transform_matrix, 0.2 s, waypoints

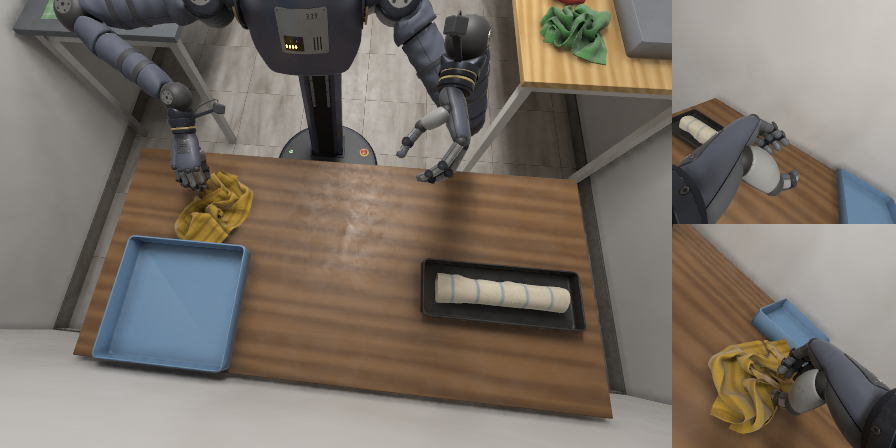R 427 -283 80, 25 3 -97, 96 10 25, 25, tips 15 26 125, 21 67 126, 4 67 125, -12 68 122, -27 69 109. L 530 236 380, 51 -70 -50, -81 -59 0, 41, tips 15 -19 124, 21 -75 126, 4 -74 125, -12 -75 122, -27 -77 109. Base. Camera 815 125 877, -32 -4 -95, -4 100 -3
right matrix: -0.104 0.962 0.253 0.427 0.995 0.100 0.029 -0.283 0.002 0.255 -0.967 0.080; gripper: 0.025; thumb: 0.015 0.026 0.125; index: 0.021 0.067 0.126; middle: 0.004 0.067 0.125; ring: -0.012 0.068 0.122; little: -0.027 0.069 0.109
left matrix: 0.297 -0.807 0.511 0.530 -0.407 -0.591 -0.696 0.236 0.864 -0.001 -0.504 0.380; gripper: 0.041; thumb: 0.015 -0.019 0.124; index: 0.021 -0.075 0.126; middle: 0.004 -0.074 0.125; ring: -0.012 -0.075 0.122; little: -0.027 -0.077 0.109
base: 0.000 0.000 0.000

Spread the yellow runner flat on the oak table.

right matrix: -0.099 0.965 0.244 0.427 0.995 0.095 0.029 -0.282 0.004 0.246 -0.969 0.080; thumb: 0.015 0.026 0.124; index: 0.021 0.066 0.126; middle: 0.004 0.066 0.125; little: -0.027 0.070 0.109
left matrix: 0.295 -0.809 0.508 0.531 -0.413 -0.587 -0.696 0.237 0.861 -0.004 -0.508 0.380; gripper: 0.040
base: 0.000 0.000 0.001
